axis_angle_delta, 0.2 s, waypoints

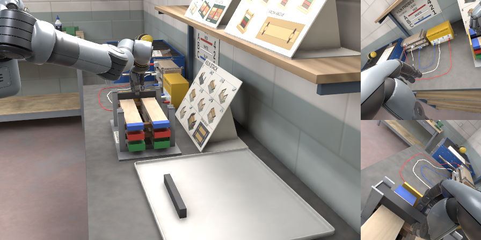R 700 57 158, 1 1 -100, 53 85 1, 23, tips 17 29 124, 25 68 125, 6 68 125, -14 68 121. L 481 397 337, 0 0 -100, -100 0 0, 96, tips 17 13 122, 29 -106 123, 6 -107 125, -18 -107 121. Camera -331 -1139 625, 69 63 -36, 67 -74 0

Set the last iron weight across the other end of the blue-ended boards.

right position: -0.2 -0.4 2.8; rotation: -0.27 0.52 0.81 0.1; gripper: 3.3; thumb: 0.0 -0.6 0.0; index: 0.1 0.4 0.0; middle: 0.0 0.3 0.0; ring: 0.0 0.3 0.0
left position: 0.0 0.0 0.0
